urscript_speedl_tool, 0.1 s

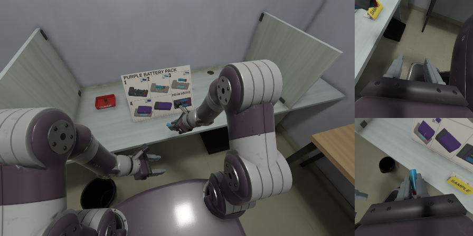R -23 587 407, -56 76 32, 50 -1 87, 17. L -77 619 223, 65 71 27, 40 -1 -92, 54. Base. Camera 773, 0 79 61, 100 0 0

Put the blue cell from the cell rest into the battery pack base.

speedl(in_tool([0.000, 0.000, 0.000, 0.00, 0.00, 0.00]), a=5) # right
rq_move(255) # right
speedl(in_tool([0.000, 0.000, 0.000, 0.00, 0.00, 0.00]), a=5) # left
rq_move(109) # left
set_base([0.122, -0.285, -0.01])
